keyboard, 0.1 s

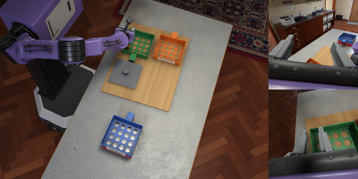R 11 1207 947, 25 57 78, 95 0 -31, 27. L 131 956 982, 38 7 -92, -90 28 -34, 94. Base. Camera 2101, 3 89 45, 100 -3 0

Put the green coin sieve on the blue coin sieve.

R> a6 s9
